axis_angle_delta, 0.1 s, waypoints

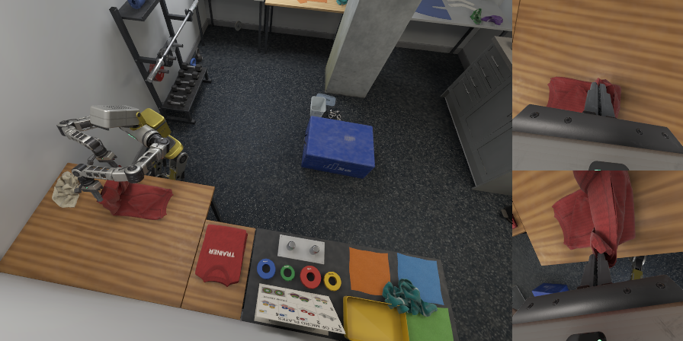R 325 70 1096, 5 35 -94, 40 -86 -30, 3. L 524 167 1095, 30 39 -87, 41 -88 -25, 2. Base. Camera 408 1193 2361, -41 -26 -87, -57 82 2

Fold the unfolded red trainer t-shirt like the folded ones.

right position: -1.5 3.4 -2.1; rotation: -0.55 -0.82 -0.12 0.2; gripper: 0.3
left position: -1.6 3.5 -2.1; rotation: -0.34 -0.85 -0.40 0.3; gripper: 0.3
base: 0.0 0.0 -0.1
